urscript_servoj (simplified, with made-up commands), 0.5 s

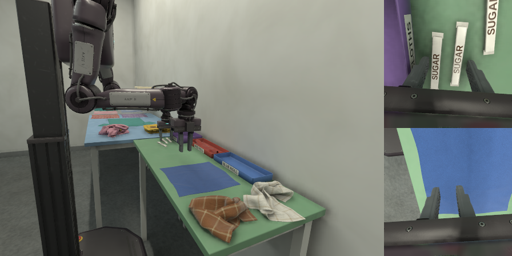R joints -12 -8 16 109 -37 -97 -71, 371 -251 122, 0 0 -100, 100 -1 0, 25. L joints 11 16 -2 66 -52 -70 -42, 468 279 16, 0 0 -100, -100 2 0, 60. Torso joints 871. Base. Camera 60 -936 365, 43 88 -21, 90 -43 3
right: servoj([-0.2150, -0.1396, 0.2837, 1.9101, -0.6390, -1.6853, -1.2369])
right: rq_move(197)
left: servoj([0.1939, 0.2748, -0.0417, 1.1585, -0.8996, -1.2141, -0.7354])
left: rq_move(116)
set_torso([0.871])
set_base([0.000, 0.000, 0.0000])

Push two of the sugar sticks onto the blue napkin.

left: servoj([0.2016, 0.2755, -0.0504, 1.1400, -0.8882, -1.2055, -0.7406])
left: rq_move(123)
set_base([0.000, 0.000, 0.0002])
